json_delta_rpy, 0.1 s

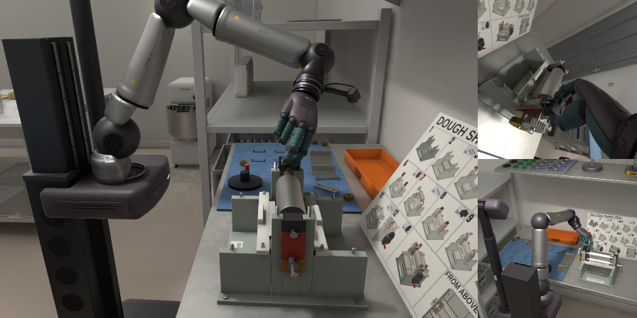R 488 -139 184, -41 -8 -91, 4 -100 7, 20, tips 15 30 124, 24 65 125, 6 65 125, -10 43 56, -22 42 51. Base. Camera 450 -843 439, -9 94 -34, 100 8 -2

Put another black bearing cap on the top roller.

{"arm": {"position": {"x": 0.1, "y": 0.4, "z": 0.1}, "grip": 0.06}}
